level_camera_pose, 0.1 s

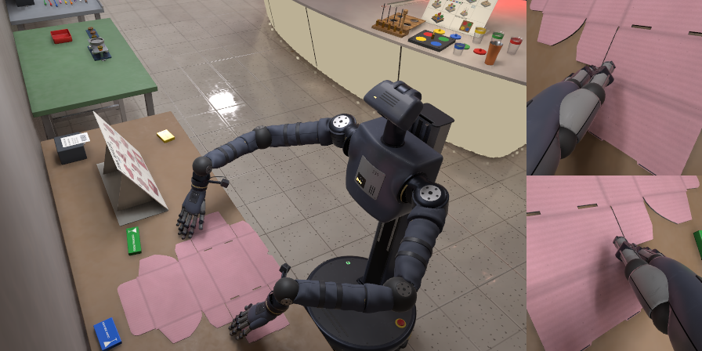R -205 1228 1209, 11 97 23, -44 26 -86, 29, tips 55 104 74, 26 141 100, 4 154 102, -17 144 98, -39 121 88. L 40 1228 749, 25 97 -3, 96 -25 -12, 30, tips 55 -104 74, 27 -143 97, 4 -154 101, -18 -145 97, -39 -120 88. Base. Camera 2045, 2 64 77, 100 -3 0
R449807552511597523456526414029t500500500i500500500m500500500r500500500l500500500 L510807437525597497596475488030t500500500i500500500m500500500r500500500l500500500 B500500500

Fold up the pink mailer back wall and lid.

R452807552512597523456526414029i501502497l499502497 L511807441525597496596474488029i500501501m499501501r501500501l499497497
